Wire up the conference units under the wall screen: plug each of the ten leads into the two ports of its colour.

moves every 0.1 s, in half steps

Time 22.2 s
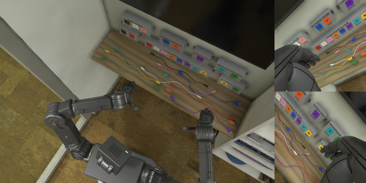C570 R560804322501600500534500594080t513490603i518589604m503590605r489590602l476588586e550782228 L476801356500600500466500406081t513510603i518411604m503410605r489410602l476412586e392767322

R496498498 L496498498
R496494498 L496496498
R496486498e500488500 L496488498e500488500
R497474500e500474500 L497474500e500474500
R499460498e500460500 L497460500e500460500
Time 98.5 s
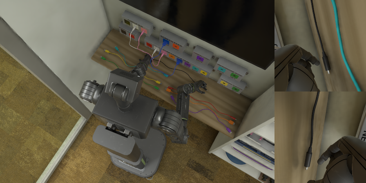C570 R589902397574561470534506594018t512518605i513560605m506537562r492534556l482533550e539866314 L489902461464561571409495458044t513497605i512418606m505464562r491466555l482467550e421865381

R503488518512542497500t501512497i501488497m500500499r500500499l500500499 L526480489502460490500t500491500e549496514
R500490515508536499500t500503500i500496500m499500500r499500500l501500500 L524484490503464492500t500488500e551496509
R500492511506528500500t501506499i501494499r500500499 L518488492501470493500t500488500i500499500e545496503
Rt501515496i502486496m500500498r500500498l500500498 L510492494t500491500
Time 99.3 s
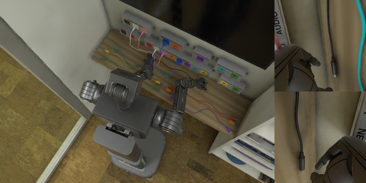C570 R589900400566562458554500584004t513528603i513551604m505537562r492534555l482533549e533867325 L493900459452562562421500439024t513480604i513424607m505464562r491466555l482467550e430864382

Rr500500501 Lt500499500i500505499r500500501l500500501
Lt500500501i500504499l500500501
L499498498i500508499
Lt500498500i500510500r500500499
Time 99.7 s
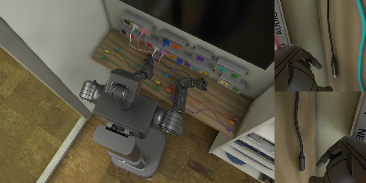C570 R589900400566562458554500584011t512523604i513556605m505537563r492534555l482533550e533867325 L493900459452562562421500439021t513480605i513430605m506464562r492466556l482467551e430864382

Lt500498500i500510500
Li500512500
Lt500492498i500508499l500500499
Lt501478493i502518495m500500498r500500498l500500498
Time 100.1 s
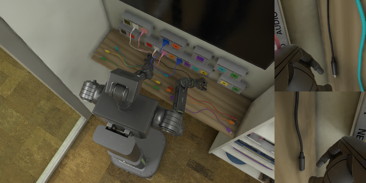C570 R589900400566562458554500584011t512523604i513556605m505537563r492534555l482533550e533867325 L493900459452562562421500439012t513477604i513441605m506464562r492466555l482467550e430864382

Lt500505500i500499500m499500500r500500501l500500499
L502502504497496503500t499514502i499492501r500500501
L505506511494494507500i499488502l500500501
L508510518489490511500
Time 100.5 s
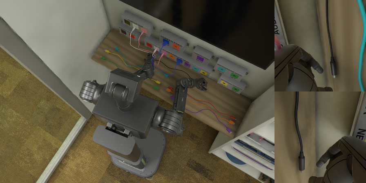C570 R589900400566562458554500584011t512523604i513556605m505537563r492534555l482533550e533867325 L494901460449562560422497437019t512483605i513438605m505464562r492466556l482467550e432864383

L509510522488490514500t500503500
L510516520488490514500
L509518516489490511500
L502522506
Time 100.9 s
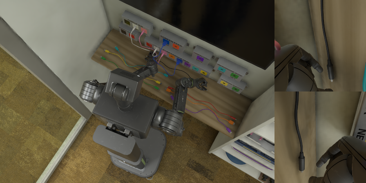C570 R589900400566562458554500584011t512523604i513556605m505537563r492534555l482533550e533867325 L495904463441562552427487433021t512484604i513437605m505464562r492466556l482467550e440861386

L496524495
L485518480
L480508472
L481490471
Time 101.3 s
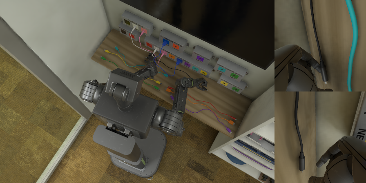C570 R589900400566562458554500584011t512523604i513556605m505537563r492534555l482533550e533867325 L493907460441562551427486433021t512484604i513437605m505464562r492466556l482467550e439862385

L487474479502498499500t501497500i500502500
L495466487507488495500t501494500i500505500
L499470492513478490500t500494500
L501476493517470489500i500505500
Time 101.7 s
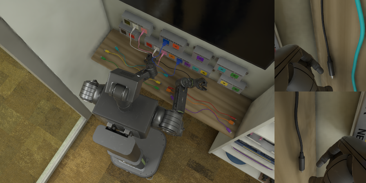C570 R589900400566562458554500584011t512523604i513556605m505537563r492534555l482533550e533867325 L492902458439562549432492427014t513479604i513441605m505464562r492466556l482467550e438863382

L501482493517470489500t500494499i500506499r500500499e524496501
L502488495511478491500t500499500i500501500r500500499e518494506
Lt501494498i501507498
L499496498t500502500i500499500r500500501
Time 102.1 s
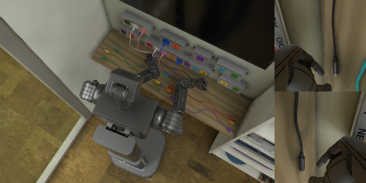C570 R589900400566562458554500584011t512523604i513556605m505537563r492534555l482533550e533867325 L493900457436562546442500419007t513474604i514446604m505464562r492466555l482467550e441862382

L499498498502500499500r500500501
Li499497501
hold
hold
R500502500500504500500 L501502502500498500500
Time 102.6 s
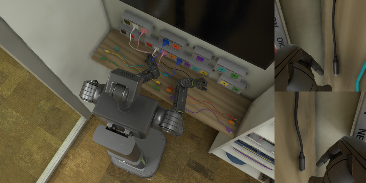C570 R589900400566562458554500584011t512523604i513556605m505537563r492534555l482533550e533867325 L493900457437562546441500419011t513477604i513443605m505464562r492466556l482467550e441862382

R503508503500510500500 L505508507500494500500e516490517
R505516507500520500500 L512516512500490500500e528480532
R506524510500528500500 L517524519500486500500e541472541
R506530510500526500500 L516530517498488501500e540470540
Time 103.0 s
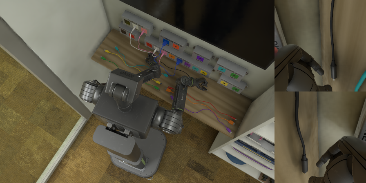C570 R590903401561562451562500578011t512523604i513556605m505537563r492534555l482533550e533866331 L494903459434562543446500416011t513477604i513443605m505464562r492466556l482467550e445860386

R504532509500520500500 L512532512500490500500e536472535
R502526504 L507528506499494498500e524478527
R500520500t500502500i500497500 L501520502t500499500i500502500e517484519
R499512498t500505500i500494500 L498512501500498500500t500496500i500504500e508490514
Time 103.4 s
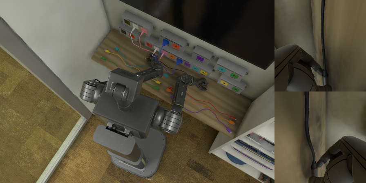C570 R591908402557562446569500572010t512523604i513555606m505537563r492534555l482533550e532865336 L496908461432562540449500414011t513477604i513444605m505464562r492466556l482467550e449856391

L497504499500498500500i500505500e505492513
Rt500504500i501493500 Li500505500e503494512
Rt500504500i501492499 Lt501497501i501507500
Rt500504500i501490499 Lt500497500i501508499
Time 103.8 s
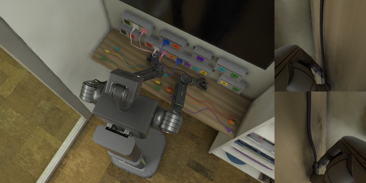C570 R591908402557562446569499573004t512528604i513552607m505537562r492534555l482533550e532865337 L496908461432562540450501413007t512474604i512446606m505464562r492466556l482467550e450855393

Rt500504500i501490498 Lt500496500i501509499
R497498493t500501499 L495498498t500495500i501509499
R496490491t501507498i502488496m500500499r500500499l500500499 L491492495t500495500i501509499e486502508
R492472480498498501500t502513495i503483493m500500497r500500497l501500498 L485474485498502501500t500499499i501507498e465514499
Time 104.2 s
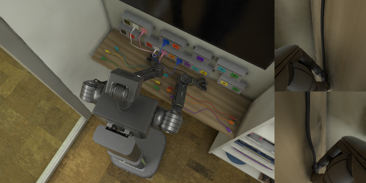C570 R591908402557562446569500573002t512528605i513548606m505537562r492534555l482533550e532865336 L496908461432562539450501413002t512471605i513450607m505464562r492466556l482467550e449855393

R484450468500494500500t502515495i502486495 L478452472497506499500t502492497i502509497m500500499r500500499l501500499e447530477
R470436443501486502500t501511496i501492497m500500497l501500498e466516423 L461438449497514499500t502486495i502513495m501500497r500500497l501500498e429550438
R457432418501478502500t502512496i502490497m500500497r500500498l500500498e458514394 L445432430499518498500t502484494i502513495e416556412
R443442398501470502500t502513496i502488496r500500498e460508363 L429440408500524500500i503516494m500500497l501500498e405554386
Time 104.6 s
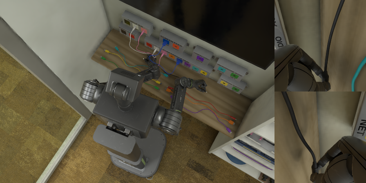C570 R587899394560563451563501577001t512529604i513548606m505537559r492534552l483533547e528868324 L491899454436564543444499417001t512471604i513452606m505464560r492466554l482467549e437862385

R433454385503466501500t502514496i503486495m500500497r500500498l500500498 L424452395500526500500t502484494i503517493m500500497r500500498l501500498e404544369
R427468381501464502500t502515495i503484494r500500498 L422466385500528500500r500500498e403530356
R426474379501462502500i503483493m500500498r500500498l500501498 L419472384500528500500t502485495m500500497r500500498l500500498e394512369
R423476387501462502500t502515494i501483493m500500498r500501498 L421474388500528500500e384494392
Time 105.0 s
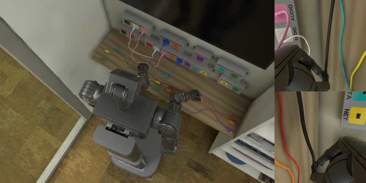C570 R575892374568564465545500589000t512530604i517548607m505537556r492533550l482533545e523865295 L479892435445565553431500428000t512471604i513452606m505464556r492467552l483467546e420868362

R417476400501460502500m500500498l500501498 L427476396500528500500m500500497r500500498l500500498e391482398
R410476440499458498500t504514495m500500498r500501499 L438476419501522502500e418478406
R403478480500456496500 L448478448503516503500e445478419
R396480526499456492500 L461478479507510506500m500499499r500499498l500499499e465482452
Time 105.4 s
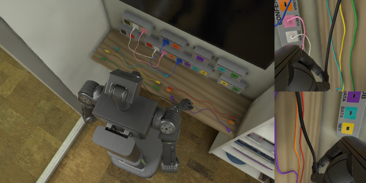C570 R560888363575564484522499598001t512529604i513548606m505537553r492534548l482534543e522854273 L468888421453565560421500438000t512471604i514452606m505464554r492467550l482467545e404865346

R392480553498454490500t504515495i503485494m500501499r500501499l500501499 L470478500508506508500
R392480569498454490500 L476480510509504507500
R399480570501456491500 L479480513509504507500
R417484556501464493500t502516494i500484494r499501499 L483484511
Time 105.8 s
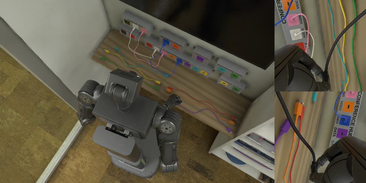C570 R544885372580560501498500600001t514529604i516548606m505538552r492535547l482535542e521856275 L463885421453560565419500441001t512471604i514452606m505463553r492466548l482466544e399863344

R441488540500474496500 L488488507504502505500
R466494523501484497500
Rt502514495i503487495
Rt501509497i501491497
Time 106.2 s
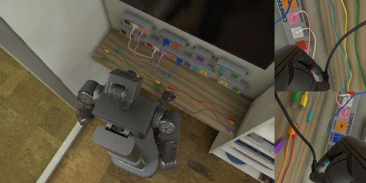C570 R535883379581557514484500599001t514529604i513548606m505538552r491536547l482535542e520857278 L461883422452557567419500442001t512471604i514452606m505463553r492466548l482466544e398863345

Rt501508498i501493498m500500501r500500501l500500501
hold
Rt500508498i501492497m500499502
Rt500507498r500500501l501499501
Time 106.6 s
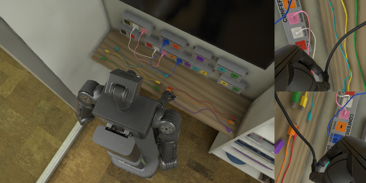C570 R535883379581557514483499599001t514529605i513549606m505538553r491536548l481535543e520857278 L461883422452557567419499442001t512471604i514452606m505463553r492466548l482466544e398863345

hold
R503500501
hold
hold
